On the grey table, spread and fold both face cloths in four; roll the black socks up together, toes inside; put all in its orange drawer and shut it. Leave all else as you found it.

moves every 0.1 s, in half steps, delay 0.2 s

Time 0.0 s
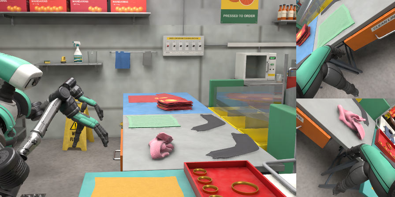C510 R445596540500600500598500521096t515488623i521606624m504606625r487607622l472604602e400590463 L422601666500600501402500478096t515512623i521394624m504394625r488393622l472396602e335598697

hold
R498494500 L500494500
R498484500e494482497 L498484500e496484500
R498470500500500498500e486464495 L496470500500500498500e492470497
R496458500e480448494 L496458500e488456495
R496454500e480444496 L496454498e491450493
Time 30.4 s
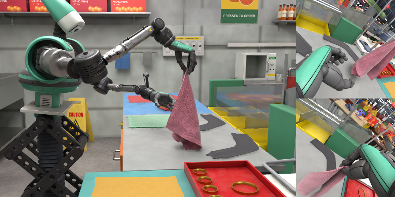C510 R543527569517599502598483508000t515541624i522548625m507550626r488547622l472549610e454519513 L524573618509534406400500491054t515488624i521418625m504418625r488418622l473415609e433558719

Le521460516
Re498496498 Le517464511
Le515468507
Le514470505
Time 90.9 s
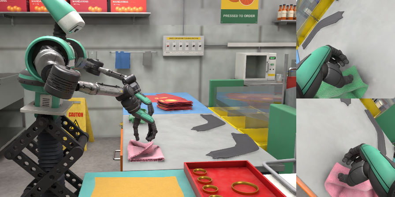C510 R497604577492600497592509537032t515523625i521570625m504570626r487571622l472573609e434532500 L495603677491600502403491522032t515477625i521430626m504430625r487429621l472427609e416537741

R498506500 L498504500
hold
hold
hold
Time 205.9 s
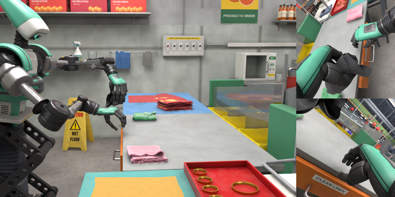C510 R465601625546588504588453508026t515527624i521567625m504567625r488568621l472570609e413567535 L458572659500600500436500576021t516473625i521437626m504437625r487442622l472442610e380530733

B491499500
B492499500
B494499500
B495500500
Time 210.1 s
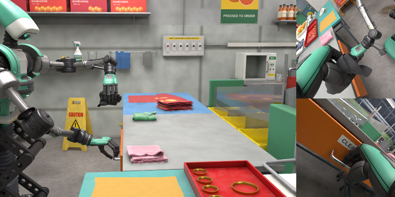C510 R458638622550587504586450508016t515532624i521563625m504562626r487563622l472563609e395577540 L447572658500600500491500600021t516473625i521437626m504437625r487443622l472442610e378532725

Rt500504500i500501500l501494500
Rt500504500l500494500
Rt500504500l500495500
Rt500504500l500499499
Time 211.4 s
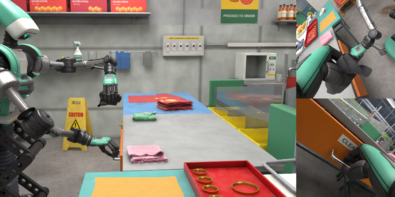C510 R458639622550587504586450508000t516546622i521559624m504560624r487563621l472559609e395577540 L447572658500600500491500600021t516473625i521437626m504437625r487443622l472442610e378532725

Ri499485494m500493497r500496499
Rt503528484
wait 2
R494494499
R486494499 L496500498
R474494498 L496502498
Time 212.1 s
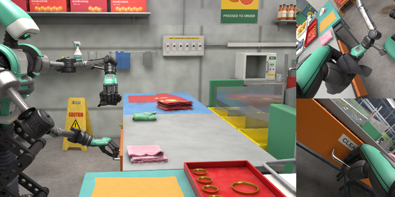C510 R458639622550587504586450508000t516546622i520558624m504558624r488562621l472559609e395577540 L447572658500600500491500600021t516473625i521437626m504437625r487443622l472442610e378532725

R462494497 L494504496
R448494496 L494504496
R436494495502500498500e485508483 L493506493
R426492494e484508481 L493508491
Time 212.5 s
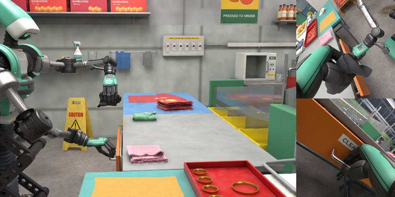C510 R451639621550587504586450508000t516546622i520558624m504558624r488562621l472559609e393578538 L447573657500600500491500600021t516473625i521437626m504437625r487443622l472442610e378533725

R420492493504502500500e479512482 L493508491
R416492493504502504500e475512482 L493508491
R414492493501500508500e475510484 L491508491
R412492492499500508500e475510486 L491508491
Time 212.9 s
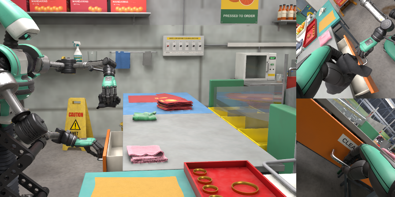C510 R437639620549587505586450507000t516545622i520558624m504558624r488562621l472559609e390580536 L446575655500600500491500600021t516473625i521437626m504437625r487443622l472442610e378533725

R414492493501502508500e475512488 L493508491
R414492493501502508500m500493497r500495498e475512490 L493510491
R416494493501500510500e475512492 L493510491
R424494493499500508500e477512492 L493508491
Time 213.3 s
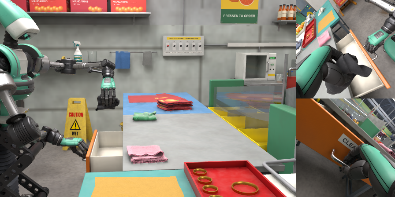C510 R417639618543590504590456508000t516545622i520558624m504558624r487562621l472559609e384583532 L444578654500600500491500600021t516473625i521437626m504437625r487443622l472442610e378534725

R436494495501500506500e480510496 L493506493
R452494496501502506500 L494504496
R466494497 L496504496
R480494498
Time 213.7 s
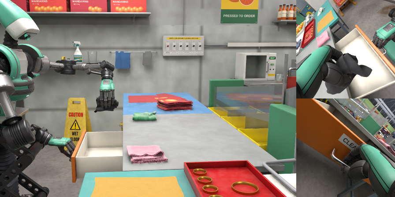C510 R404639617539592504592461508000t516545622i520558624m504558624r487561621l472559609e379585531 L443579652500600500491500600021t516473625i521437626m504437625r487443622l472442610e378535725

R490494499
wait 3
Rt503528485r501496499
L498496500
hold
hold
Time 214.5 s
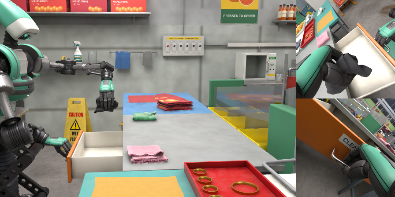C510 R402639617538592503592462508000t515545622i520558624m504558624r487561621l472559609e378586532 L443580652500600500491500600021t516473625i521437626m504437625r487443622l472442610e378535725

hold
Rt502519491i500491497m500496498r500497499
R496492500502500502500t500505498i500498499m500499499r500499500l500499500
R496490500t500499500i500501500m500501500r500501500l500501500 L498500500
R498488500500500502500t500499500i500501500m500501500r500502500l500502500
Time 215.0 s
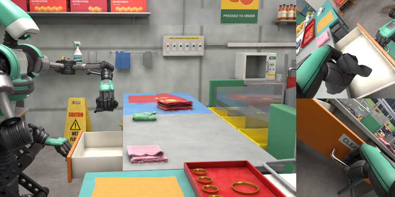C510 R402639617538592504592462508000t515545623i520558624m504558624r487561621l472559609e378586531 L443579652500600500491500600021t516473625i521437626m504437625r487443622l472442610e378535725

R498486500500500504500t500499500i500501500m500502500r500502500l500503500 L496500498
R498486498499498506500t500500499i500502500r500503500l500504500
R498478498499496508500t500493499i500507500m500506499r500507500l500507500 L498502498
R500468498497494514500t500488499i500510500m500508499r500505500l500507500 L498504496
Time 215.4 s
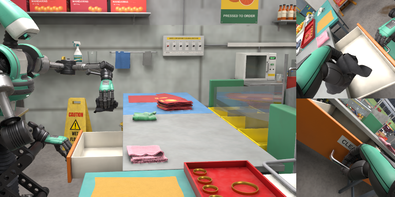C510 R401636617535594504593465509008t515539624i520562625m504561625r487564621l472561609e379585530 L443580652500600500491500600021t516473625i521437626m504437625r487443622l472442610e377535725

R500456496496492520500t500487500i500508501m500510500r500502500e522482482 L495506492498502500500
R505442492496488526500t500493501i501502501m500508501r500498500e528474476 L493510487
R515426485493482532500i501497501m500506501r500498500e533460463 L496516476
R528414476491478531500i500496500e536448455 L497522464
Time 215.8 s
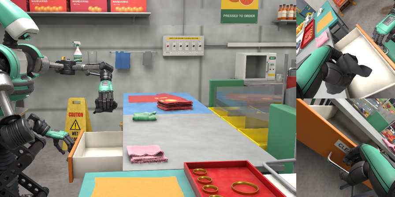C510 R400627616522597504596477515028t515527624i521571625m504569624r487568621l472568609e383581526 L442581650500600499492501600021t516473625i521437626m504437625r487443622l472442610e377536725

R551424464494482526500i500497500m500502501e535442449 L502524452
R574442456496490518500m500500501e527440446 L509526447
R585454449497496512500m500495500e519438445 L513530441
R585456447497496510500m500495500 L511534439500500498500
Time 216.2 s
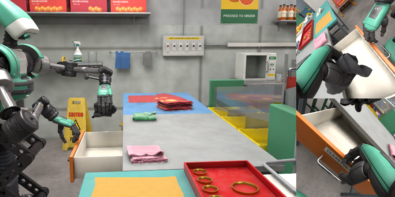C510 R410612609504600502596496527027t515527624i521566626m504572626r487567621l472568609e389570516 L442586641500600499492501600021t516473625i521437626m504437625r487443622l472442610e382538721

R579460441497498508500 L505548438
R576460436497502506500 L501558440
R574462432m500499500 L497564442e525524464
R572462430500502504500 L497568442
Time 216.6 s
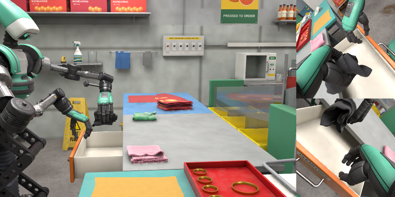C510 R424605599499600500596501529024t515527624i521566626m504567626r487567621l472568609e390560508 L444595630500600500492500600021t516473625i521437626m504437625r487443622l472442610e388542715

R572464430500502504500 L495570441
R572462430500504504500 L495572445
R572464430498504504500 L496570457
R570464430498504504500 L494570473
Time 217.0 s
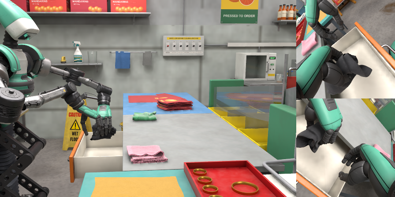C510 R440597584496600500596504527024t515527624i521566626m504566625r487567621l472568609e387550499 L444609617500600500492500600021t516473625i521437626m504437625r487443622l472442610e393548707

R570464432498506502500 L494572497
R570466432500510502500 L494570518e488522497
R563470439500510504500 L496562528
R555476448500508504500 L497550532
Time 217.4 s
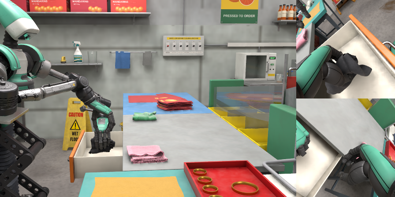C510 R455589570494600499597506523024t515527624i521566626m504566625r487567621l472568609e385543494 L443625613500600500492500600021t516473625i521437626m504437625r487443622l472442610e393555701

R539482461498506502500 L498540528
R528486472498504500500 L500526520
R515492485 L499514510
R504498494500502500500
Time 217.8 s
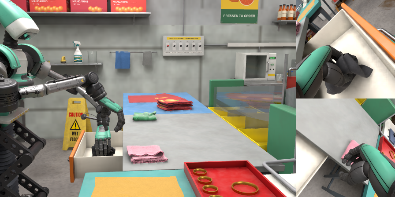C510 R466584559491600499598509518024t515527624i521566626m504566625r487567621l472568609e386540494 L442636620500600500492500600021t516473625i521437626m504437625r487443622l472442610e390559702

hold
hold
hold
hold
hold
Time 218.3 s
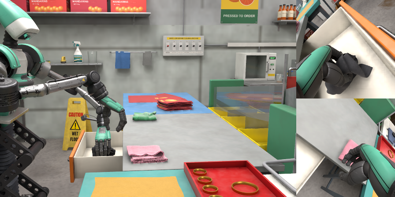C510 R466584558491600499598509517024t515527624i521566626m504566625r487567621l472568609e386540495 L442636620500600500492500600021t516473625i521437626m504437625r487443622l472442610e390559702

Rt500497500i500503500m500503500r500503500l500503500 Lr500501500
Rt500492500i500508500m500508500r500509500l500509500 L500498500t499502500i500496501m500495501r500493501l499493501
Rt500486500i500514500m500514500r500512500l500513500 Lt499513500i500484501m500484501r500485501l498482502
R500498500t500483500i500517500m500516500r500514501l500517500 Lt499519500i500477500m500479500r500475500l500473500
Rt500486500i500514500m500514500r500513500l500513500 Lt499519499i500479498m500482499l501480499
Ri500508500r500509500 Lt500511499i500489498l503489498
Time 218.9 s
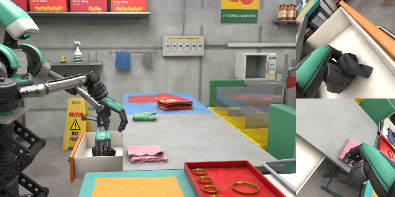C510 R466584558491600499598509517050t515515624i521580626m504579626r487579622l472582609e386540495 L442636620500600500492500600045t515483625i521423627m504423626r487428623l470424612e390559702

Lr500492499l502494499
Lt500501500l501496499
Lm500499500
hold
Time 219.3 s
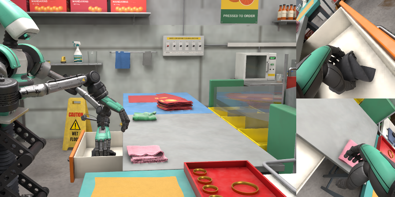C510 R466584558491600499598509517066t515506624i521587626m504588626r487587622l472589609e386540495 L442636620501600500492500600067t515494624i521412625m504413625r487413622l473411609e390559702

L500498500t500499500
hold
L500496500
R500500500 L500494502
R502500500 L500492502500498500500
L498492500
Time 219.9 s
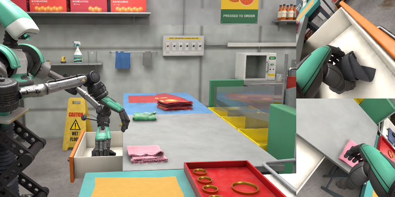C510 R466584558491600499598509517066t515506624i521587626m504588626r487587622l472589609e386540495 L442635620500600500492500600066t515494624i521412625m504413625r487412622l473411609e390559702

R502500498 L498490500
R504500498e504492500 L500484500
R506500499 L502478500
R508500497 L500464500
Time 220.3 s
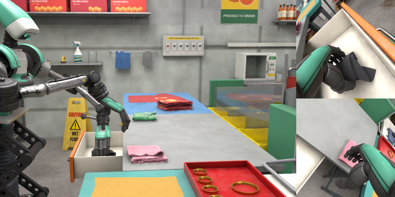C510 R467584558491600499598509517066t515506624i521587626m504588626r487587622l472589609e387540495 L442633620500600500491500600066t515494624i521412625m504413625r487412622l473411609e390558703

R512500497500500502500 L500450504500498502500
R520500496 L501426512500490502500e499462530
R527502494500500502500 L504406522500480500500
R529502492 L505398531500468500500
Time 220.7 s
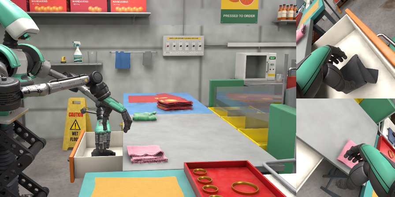C510 R470584557490600499598510517066t515506624i521587626m504588626r487587622l472589609e388540496 L442623621500600500488500599066t515494624i521412625m504413625r487412622l473411609e390553707

R529502492 L507400541502460502500
R529502492498502502500 L513408553502458502500
R529504492 L521420564502458502500
R529504492 L532438577504456504500
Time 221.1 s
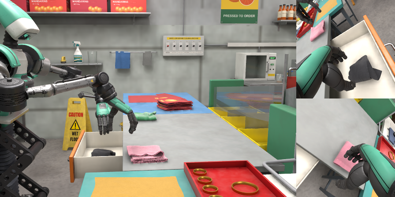C510 R475585556489599499598511517066t515506624i521587626m504588626r487587622l472589609e391541498 L443604628500600500466500594066t515494624i521412625m504413625r487412622l473411609e387546715

R529502492500500502500 L537454585504458504500e471466532
R529502492 L542462590504460504500e474468526
R529502492 L542466592506460504500
R529502492500502502500 L544466594506460504500
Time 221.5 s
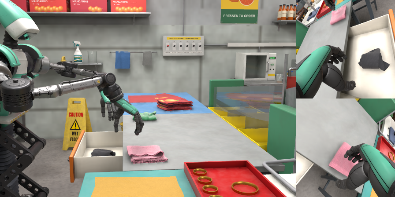C510 R482586554487599498598513516066t515506624i521587626m504588626r487587622l472589609e395542501 L450592645498600501439498579066t515494624i521412625m504413625r487412622l473411609e380538723

R529504492 L544468592506460504500
R529502492 L552472591506460504500
R531502493498500500500 L561482588506460504500
R531502493498500502500 L571494580504462504500
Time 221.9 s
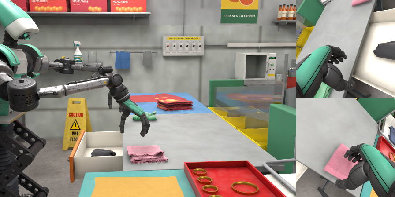C510 R488587552486599499598514515066t515506624i521587626m504588626r487587622l472589609e399542506 L461584667493600504417492555066t515494624i521412625m504413625r487412622l473411609e375533727

R529504492 L578504573502464504500
R529504492 L583512567502466504500e545496470
R529502492500502502500 L585514567504466504500
R529502492 L587512568504466504500
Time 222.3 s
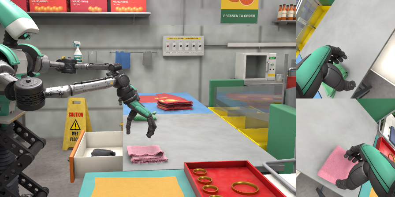C510 R495587551485599498598515515066t515506624i521587626m504588626r487587622l472589609e403542510 L476584683488599502406488530066t515494624i521412625m504413625r487412622l473411609e382532723

R529502492 L583514565504466504500
R525502494500500500500 L575512559502470502500
R521500494 L564510550502476502500
R514500495 L549508536502482502500
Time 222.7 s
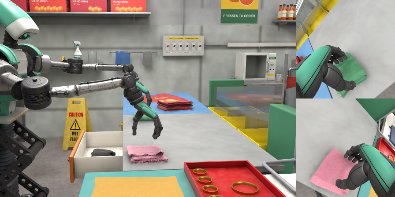C510 R500588549483599498598517514066t515506624i521587626m504588626r487587622l472589609e406542514 L491587695484599500402484509066t515494624i521412625m504413625r487412622l473411609e391533715

R510500497498500500500 L534504525504486500500
R506500497 L519502514
L508500505502498498500
hold
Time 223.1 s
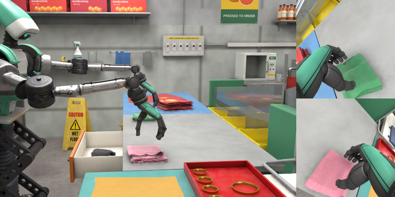C510 R503588548483599497598517514066t515506624i521587626m504588626r487587622l472589609e408541518 L500588703482598499402482496066t515494624i521412625m504413625r487412622l473411609e401532701

hold
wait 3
L500502498
hold
hold
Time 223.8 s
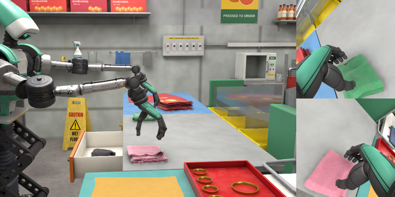C510 R503588548483599497598517514066t515506624i521587626m504588626r487587622l472589609e408541518 L501588703483599499402483496066t515494624i521412625m504413625r487412622l473411609e401532701

hold
B502500500
B508500500
B516500500
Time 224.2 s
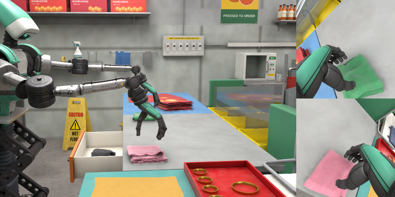C510 R503588548483599497598517514066t515506624i521587626m504588626r487587622l472589609e408541518 L501589703483599499402483496066t515494624i521412625m504413625r487412622l473411609e401532700

B519500500
B516500500
hold
hold
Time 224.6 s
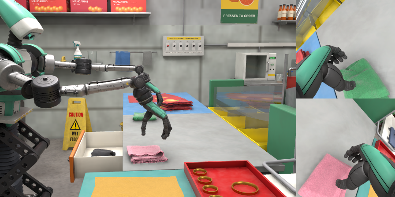C510 R511589549483598497597517514066t515506624i521587626m504588626r487587622l472589609e415541518 L508589703482598499402482496066t515494624i521412625m504413625r487412622l473411609e408532701

hold
hold
hold
hold
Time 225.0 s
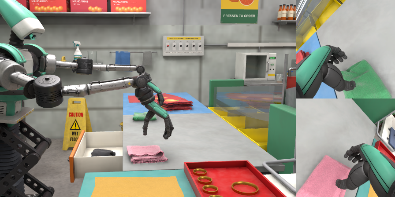C510 R510587549484599497598517514066t515506624i521587626m504588626r487587622l472589609e415541518 L507588703483599499401483496066t515494624i521412625m504413625r487412622l473411609e408532701

hold
hold
hold
hold
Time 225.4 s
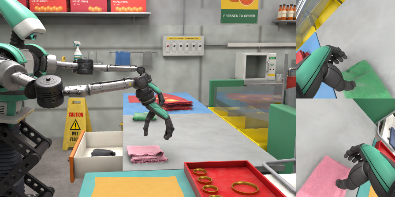C510 R511588549483599497598517514066t515506624i521587626m504588626r487587622l472589609e416541518 L508589703483598499402483496066t515494624i521412625m504413625r487412622l473411609e408532701

hold
R502516500 L500516500
R502538502 L500538502
R502556504500498500500 L500558504
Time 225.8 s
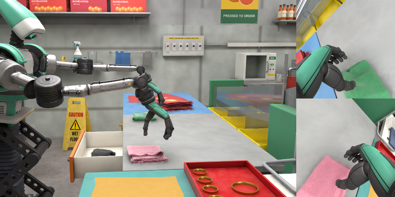C510 R511588549483599497598517514066t515506624i521587626m504588626r487587622l472589609e415541518 L508589703483599499402483496066t515494624i521412625m504413625r487412622l473411609e408532701

R502566504 L500566504500502500500
R502560502500498500500 L498560502
R500544502 L498544500
R500524502 L500524500
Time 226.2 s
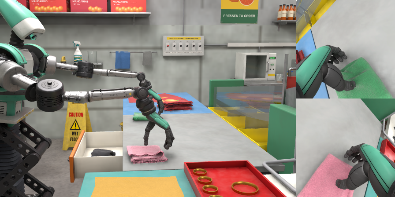C510 R511602550483598497597517515066t515506624i521587626m504588626r487587622l472589609e415546521 L508602704482598499402482497066t515494624i521412625m504413625r487412622l473411609e410538697

R498512500 L498512502
R498504500 L500504500
hold
Rt501500500 L500502500
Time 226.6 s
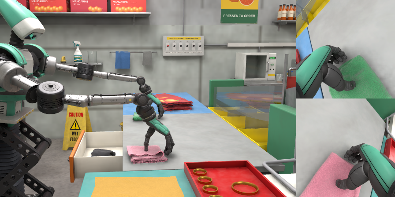C510 R511605550484599497597517515067t515506624i521588626m504588626r487587622l472589609e415547522 L508606704483599499402483497066t515494624i521412625m504413625r487412622l473411609e410539695

hold
hold
Ri500500499
L500504500
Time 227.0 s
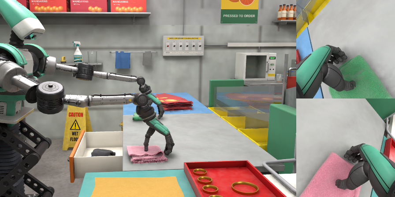C510 R511605550484599497597516515066t515506624i521587625m504588626r487587622l472589609e415547522 L508606704483599500402483497066t515494624i521412625m504413625r487412622l473411609e410539695

R498506500 Lm501500500
Li500500501m501500501
hold
Ri500500501 Lm500499501
R500504500m500499500 L498506500t501500500
hold
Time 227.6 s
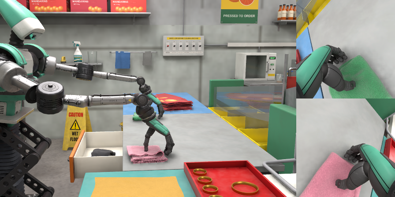C510 R511605550484599497597516515066t515506624i521587625m504588625r487587622l472589609e415548522 L508606704483599499401483497066t515494624i521413626m504413626r487412622l473411609e410539695

Rt500501500
Lt500499500i500499499m499500500r500501500
Rt500506500i500496500m500495500r500495500l500494500 Lt500494500i500503500m500505500r500505500l500505500
Li500504500
Ri500496500m500495500r500495500l500495500 Li500505500m500505500r500505500l500505500
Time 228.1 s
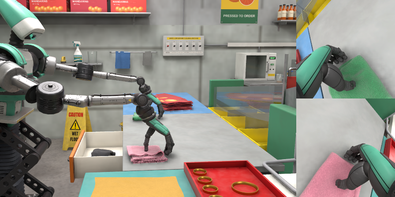C510 R511605550484599497597516515066t515506624i521587626m504587625r487587622l472589609e415548522 L508606704484599500401484497066t515494624i521413625m504413625r487412622l473411609e410540695

Rt500505500i500495500m500495500r500495500l500495500 Lt500495500m500505500r500505500l500504500
Ri500495500m500495500r500495500l500494500 Li500505500m500505500r500505500l500505500
R498506500t500505500i500495500m500495500r500495500 Lt500495500i500505500m500505500r500505500
Ri500495500m500495500r500495500l500495500 L500506500t500495500i500505500m500505500r500505500l500504500
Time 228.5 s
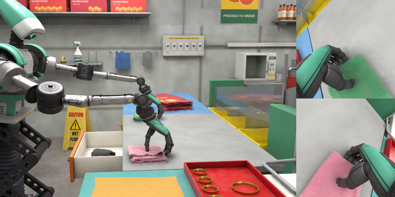C510 R511605550484599497597516515054t515512624i521582625m504579625r487580622l472580609e415548522 L508606704483599499401483497055t515488624i521417625m504421625r487420622l473419609e410540695

Rt500505500i500495500m500495500r500495500l500494500 Li500505500m500505500r500505500l500505500
R498506500i500495500m500495500r500495500 Lt500495500i500505500m500505500r500505500
Rt500505500i500495500m500495500r500495500l500495500 L498506500i500505500m500505500r500505500l500505500
R500506500t500505500i500495500m500495500r500495500l500495500 Lt500495500i500505500m500505500r500505500l500505500
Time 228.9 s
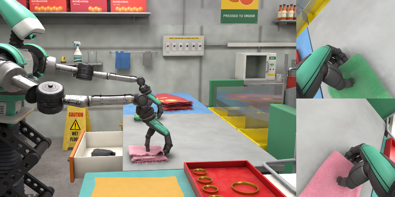C510 R511605550484599497597517515046t515514624i521577625m504574625r487574622l472573609e415548522 L508606704483599499401483497047t515486624i521422625m504427625r487426622l473425609e410540695

R500506500t500505500i500495500m500495500r500495500l500495500 Lt500495500i500505500m500505500r500505500l500505500
Rt500506500i500495500m500495500r500495500l500495500 L500506500t500495500i500505500m500505500r500505500l500505500
R500506500t500506500i500495500m500495500r500495500l500495500 Lt500494500i500505500m500505500r500505500l500505500
Rt500507500i500495500m500495500r500495500l500495500 L500508500t500494500i500505500m500505500r500505500l500505500
